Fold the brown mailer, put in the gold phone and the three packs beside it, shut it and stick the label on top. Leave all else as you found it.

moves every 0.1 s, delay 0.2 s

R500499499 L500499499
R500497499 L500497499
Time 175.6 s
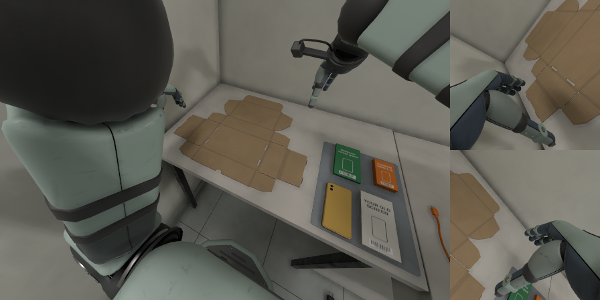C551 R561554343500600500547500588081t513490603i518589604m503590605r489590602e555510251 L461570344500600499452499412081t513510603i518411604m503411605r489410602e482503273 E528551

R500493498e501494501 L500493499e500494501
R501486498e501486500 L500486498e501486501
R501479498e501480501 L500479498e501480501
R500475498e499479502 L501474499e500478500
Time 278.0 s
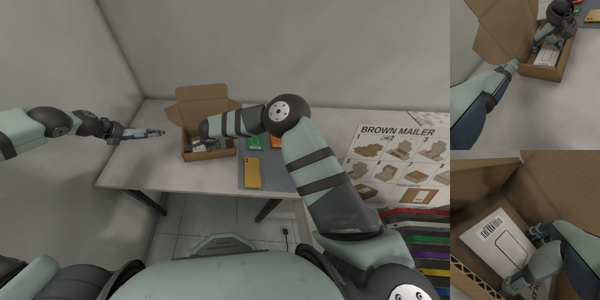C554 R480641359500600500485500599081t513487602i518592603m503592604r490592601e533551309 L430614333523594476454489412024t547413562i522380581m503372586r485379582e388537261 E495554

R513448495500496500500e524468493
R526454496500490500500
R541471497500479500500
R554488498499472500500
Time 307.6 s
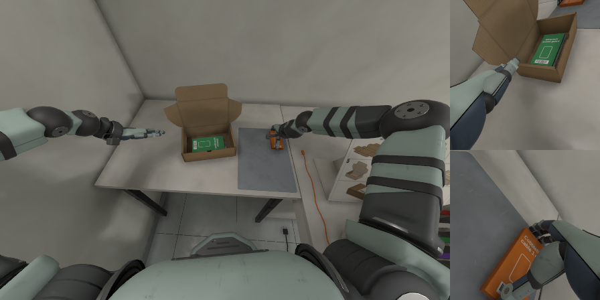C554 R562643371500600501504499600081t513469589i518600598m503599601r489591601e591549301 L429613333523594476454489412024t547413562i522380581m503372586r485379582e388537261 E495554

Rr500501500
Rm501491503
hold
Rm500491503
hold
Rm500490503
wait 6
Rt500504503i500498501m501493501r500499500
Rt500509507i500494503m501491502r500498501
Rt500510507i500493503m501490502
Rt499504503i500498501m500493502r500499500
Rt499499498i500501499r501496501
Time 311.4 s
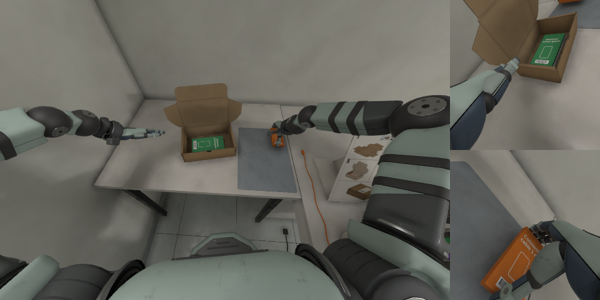C554 R562635371500600500504500600081t516477597i518595601m503594604r490593601e591544298 L429613333523594476454489412024t547413562i522380581m503372586r485379582e388537260 E495554

R473481489500476500500t494505502i500488504m500487502
R469493487500471500500e505501497
R466497486500471500500
R464498484500471500500t494504501m501487502r501492502
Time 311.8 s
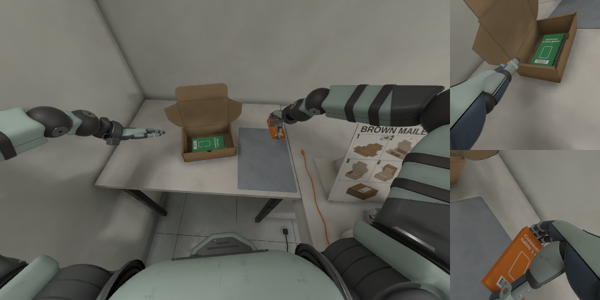C554 R554619368500600500484500599081t515478597i518595600m503594604r490593600e592535293 L429613333523594476454489412024t547413562i522380581m503372586r485379582e388537261 E495554

R463497484500471500500
R463497484500470500500
R463498485500471500500
R463498486500471501500
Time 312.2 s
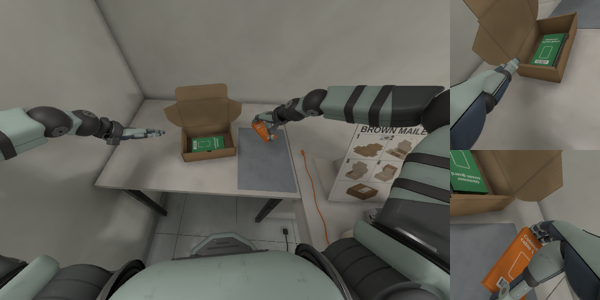C554 R538618361500600500444500583081t514478598i518595600m503594604r490593600e592535293 L429613333523594476454489412024t547413562i522380581m503372586r485379582e388537261 E495554

R462498488500471501500
R453499492500472500500
R442500496500473500500
R434501499500473500500r501491503
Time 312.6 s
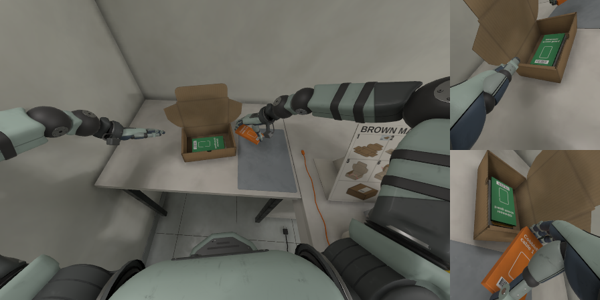C554 R522618356500600500414500551081t514478598i518595600m503594604r490593600e585535297 L429613333523594476454489412024t547413562i522380581m503372586r485379582e388537261 E495554

R434503502500474500500
R439513504500476500500
R449524504500479501500i500487504r501489503
R471535503500488501500
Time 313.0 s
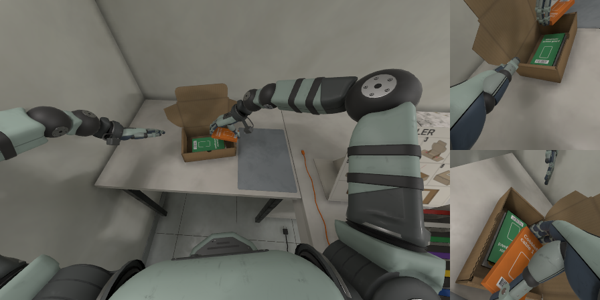C554 R496618355500600500401501514081t514478598i518595600m503594604r490593601e564539306 L429613333523594476454489412024t547413562i522380581m503372586r485379582e388537261 E495554

R490540502
R500533501501500500500
R502522501
R501510500
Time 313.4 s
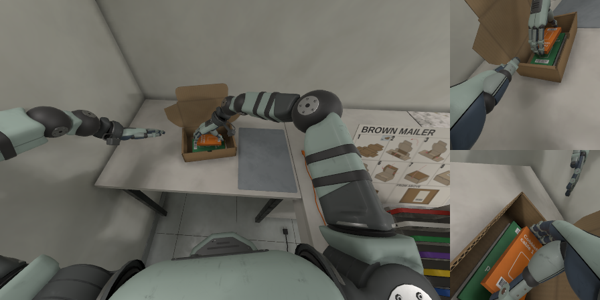C554 R482632357500600499400500493081t514478598i518595601m503594604r490593601e549552312 L430613333523594476454489412024t547413562i522380581m503372586r485379582e388537260 E495554

hold
hold
Rt498513504i499491503m499489502r499496501
R502509499 L499499502
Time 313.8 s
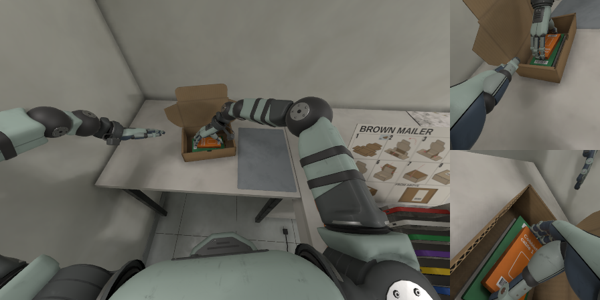C554 R481636358500600501400500493081t515478598i518594601m504593604r490593601e547556314 L429613334523594477454490412024t547413562i522380581m503372586r485379582e388537262 E495554

L490498511499499500500
L481498522499497499500
L478498534497496497500
L481497541496497496500
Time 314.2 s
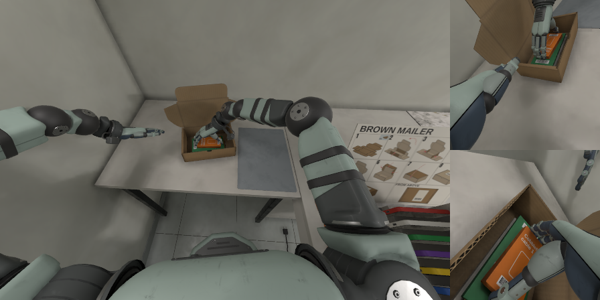C554 R481636359500600501400500493081t516479598i518596600m504594604r489594600e547556314 L427613336523594476454489412024t547413562i522380581m503372586r485379582e388537263 E495554

L490498546495498496500
L502499546495498496500
L521500532
L533499513499499499500
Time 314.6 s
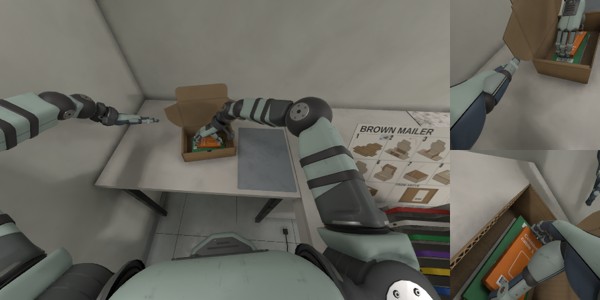C554 R481636358500600501400500493081t517479598i517596600m504594604r489594600e547556314 L420612352529591472457486411024t547413562i522380581m503372586r485379582e395541276 E495554

L527499491499497499500
L515500475498495498500
Rr500496501 L510501468498494497500
L513502468498494497500i500501501
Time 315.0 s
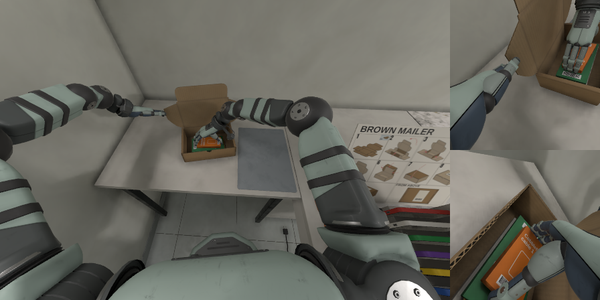C554 R481636358500600501400500493081t517479598i517596600m504594604r489594600e547556313 L430612358533589469459484410024t547413562i522380581m503372586r485379582e400542282 E495554

L519504472498494498500
L524505476498494499500i502501502e489502487
L528504484501497500500i503501502
L530503494505502500500
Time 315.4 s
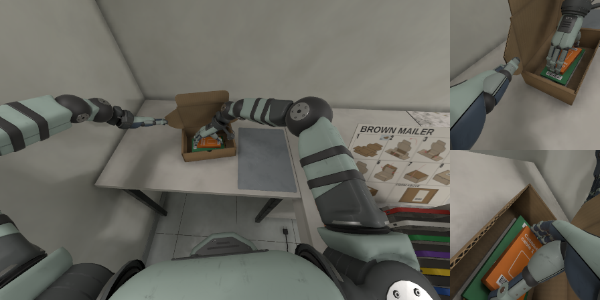C554 R481636358500600501400500493081t517479598i517596600m504594604r489594600e547556313 L436613346539587470467482407025t547413562i520379580m503372586r485379582e393540273 E495554

L528501507507506501500i504502502
L524500517507506501500
L524497522504498496500
L526496522499488489500i504500501
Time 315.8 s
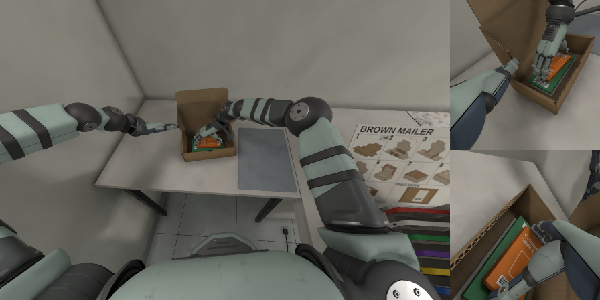C554 R481636359500600501400500493081t517479598i517596600m503594604r489594600e547556314 L447614343539589475468488406025t547413562i521379581m503372586r485379582e393540273 E495554

L524496524496483485500i502499500
L520498525496484484500i499500500m503499498
L512499517498490490500i498499499m504498497
L505500507499496496500i498498498m504497497
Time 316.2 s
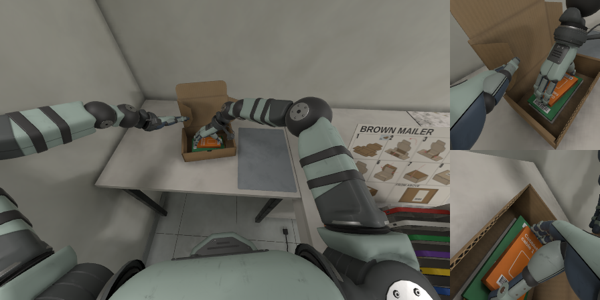C554 R481636359500600501400500493081t517479598i517596600m503594604r489594600e547556314 L458613352552583482479491403024t547413562i525380582m501373588r485379582e396544279 E495554

Li499499498m503495496
Li500499498
Lm502496495
Li500499499m502497496
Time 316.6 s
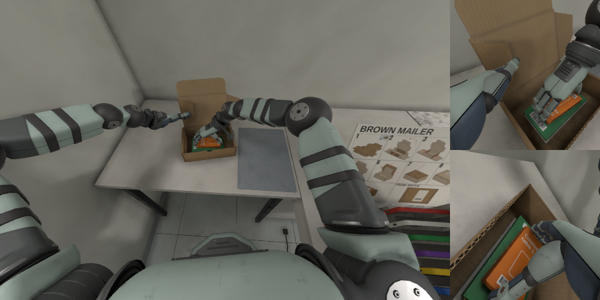C554 R481636359500600501400500493081t517479598i517596600m503595603r489594600e547556313 L461612357561577485488490401024t547413562i523379581m504374588r485379582e397546281 E495554

Li500498498m502496496
Li500499498m502495494
Li500498498m502494493
Li500499499m501495494
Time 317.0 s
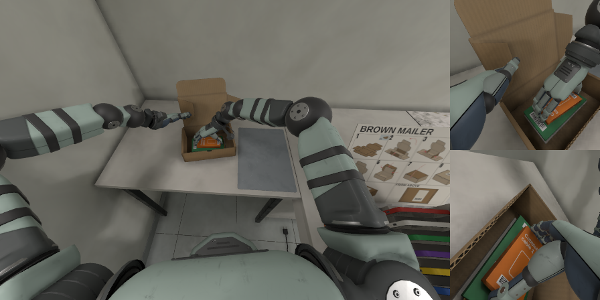C554 R481636358500600501400500493081t517479598i517596600m503595603r489594600e547556313 L461612357561577485488490401023t547413562i522380582m504373588r485379582e397546281 E495554

Li500501500m501495493
Li500501501m500495493
L499499498
L498496483m500495494
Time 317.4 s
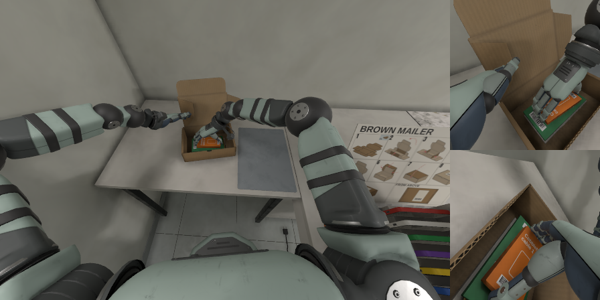C554 R481636359500600501400500493081t517479598i517596600m503595603r489594600e547556313 L461612357561577485488490401024t547413562i523379581m505372587r485379582e397546281 E495554

Rt501510504i500492503m500491502r500497501 L497494466
Rt498503502i500497501m500497501r500499500 L494493454500502503500m499497496
Rt499500500i500501500m500501500r500501500 L491493451500505506500
Rt499500500 L484495460500511514500m499502502
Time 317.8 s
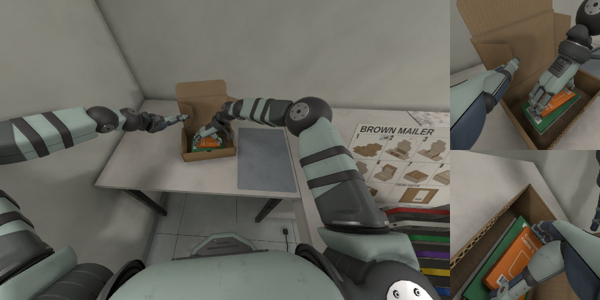C554 R481636358500600501400500493081t518479598i517596600m503595603r489594600e547556313 L461611349561578485488491401026t547413562i523379581m505368582r485379582e393545276 E495554

R501506497t499500499i500500499m500501499r500501499 L478498471499518523500m500504505e504480489
R494491493t498499499i500500499r500500499 L475498478499521527500
R486472488t499497497i500502498m500502498r500502498e499483496 L474497481499521526500m500502503
R481454485t499494495i500507495m500508494r500508494 L483497486499513517500
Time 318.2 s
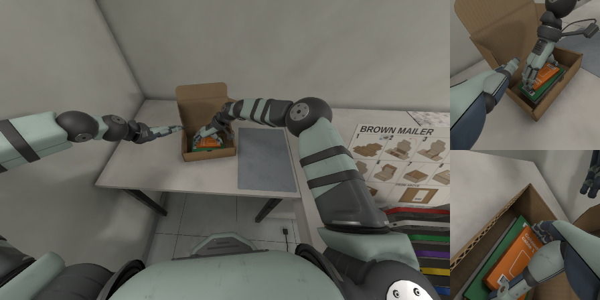C554 R481636358500600501400500493081t517477597i517599599m503597602r489596599e547556313 L454609333543588478475488404026t547413562i523379581m504369582r485379582e389539265 E495554

R484448485499503501500t497499499i500500501m500499500r500499501
R498458493494515506500t497509505i500494504m500490505r500492505 L500499498500501502500
R516471504488528512500t497512507i500489507m500487506r500488506
R530481511485535515500t499512507i500488507m500488504r500488504
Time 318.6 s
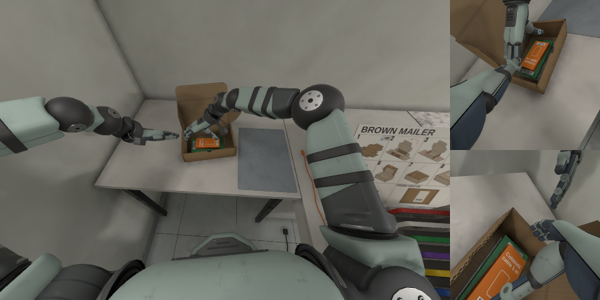C554 R474621353500600500400500495081t515473593i517603595m503602599r489601596e547546310 L446609326515595471461479410025t547413562i523379581m504371585r485379582e393532264 E495554

R536485511485538515500t500508504i500489505m500490501r500489501 L505500500
R538486509485538515500t500506503i500489503m500490501r500489500 L515505503499501502500
R539486507484538515500t500507502i500489501m500494500r500495500 L527510507499503503500
R542489506484538515500t500508502m500495500r500495500 L537513512499504504500
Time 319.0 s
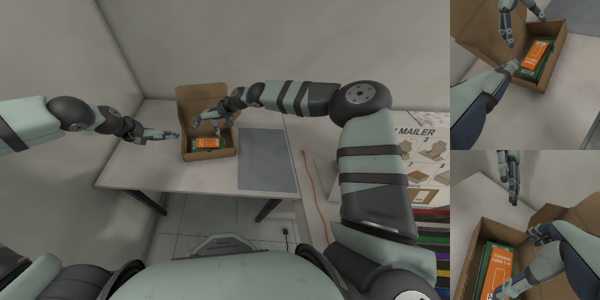C554 R483611355477596486411485543081t513486602i517590604m503586605r489585602e567544308 L446609327514595471461479410025t547413562i523379581m504371585r485379582e393531264 E495554

R543491505484539516500t500510501i500495500m500495500r500496500e548512480 L542517515498503505500
R543492503485538516500i500496500e542512479 L540523514498503505500
R543493500484538515500t500506500e536509478 L533530513499503504500
R541492497484538515500t500502500e531505477 L520535510
